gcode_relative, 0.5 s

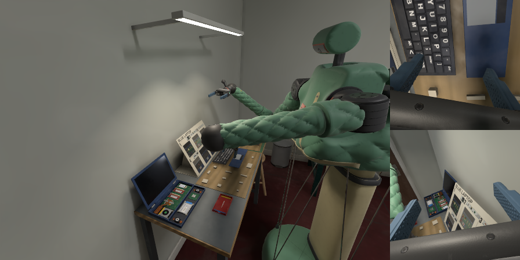R 635 -442 474, 62 77 -14, 78 -63 2, 110. L 532 -228 91, 8 -15 -99, -79 60 -15, 91. Base. Camera 584 939 771, 15 -91 -38, -99 -14 -6

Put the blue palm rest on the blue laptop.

T2 G91 G1 X-69.7 Y-64.5 Z-18.9 A1.8 B8.8 C15.7 S90.9
